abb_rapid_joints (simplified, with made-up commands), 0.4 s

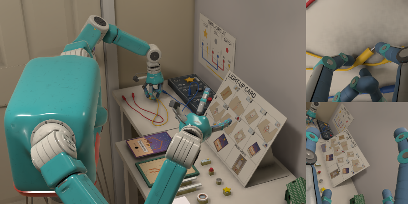R joints 36 46 8 118 106 -66 78, 438 -194 432, 32 94 -11, 94 -33 -12, 126, tips 0 -73 123, 72 0 123, 0 72 123, -72 0 123. L joints 16 93 -48 80 105 -56 -42, 325 658 21, 5 -4 -100, -87 49 -6, 12, tips 0 43 123, 15 0 123, 0 17 79, -15 0 123. Torso joints 457. Base. Camera 290 -1390 1159, 1 87 -50, 100 -2 -2
T_ROB_R: MoveAbsJ [36.3,46.4,7.7,118.0,105.7,-65.6,77.8], v10, fine, tool0;
T_ROB_R: g_MoveTo 126.1;
T_ROB_R: Set_thumb [0.0,-72.6,123.2];
T_ROB_R: Set_index [72.4,0.0,123.3];
T_ROB_R: Set_middle [0.0,72.4,123.3];
T_ROB_R: Set_ring [-72.4,0.0,123.3];
T_ROB_L: MoveAbsJ [16.4,93.4,-47.8,79.6,104.6,-56.2,-42.3], v10, fine, tool0;
T_ROB_L: g_MoveTo 12.3;
T_ROB_L: Set_thumb [0.0,43.0,123.3];
T_ROB_L: Set_index [14.7,0.0,123.0];
T_ROB_L: Set_middle [0.0,17.2,79.2];
T_ROB_L: Set_ring [-14.5,0.0,123.3];
Set_torso [457.5];
Set_base [0.0,0.0,0.0];

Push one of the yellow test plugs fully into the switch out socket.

T_ROB_L: MoveAbsJ [16.5,93.1,-47.9,79.6,104.2,-56.1,-42.1], v10, fine, tool0;
T_ROB_L: g_MoveTo 12.6;
T_ROB_L: Set_thumb [0.0,42.6,123.1];
T_ROB_L: Set_index [14.8,0.0,123.0];
T_ROB_L: Set_middle [0.0,17.4,79.9];
T_ROB_L: Set_ring [-14.6,0.0,123.3];
